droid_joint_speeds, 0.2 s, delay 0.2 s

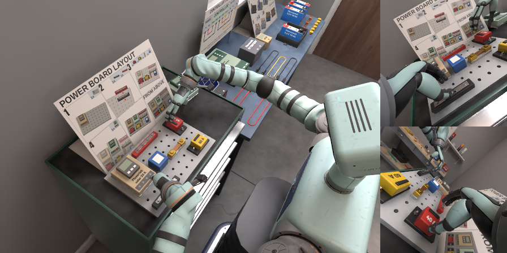R joints 69 43 -41 73 138 -85 -32, 558 -80 86, 0 31 -95, 0 95 31, 62, tips 13 2 105, 18 76 105, 3 76 105. L joints 49 73 -35 139 81 -86 105, 421 163 77, 3 -33 -94, -100 2 -4, 24, tips 13 -23 104, 18 -59 105, 4 -61 105. Torso joints 266. Base. Camera 221 463 830, 28 -56 -78, -83 -55 10

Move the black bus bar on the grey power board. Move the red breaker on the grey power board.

[0.00, 0.00, 0.00, -0.01, 0.01, -0.01, 0.00, 0.23, 0.000, 0.000, 0.000, 0.000, 0.000, 0.000, 0.000, 0.000, 0.000, -0.01, 0.00, 0.01, 0.01, -0.02, 0.01, 0.05, 0.58, 0.000, 0.000, 0.000, 0.000, 0.000, 0.000, 0.000, 0.000, 0.000, 0.000, 0.000, 0.000, 0.00]
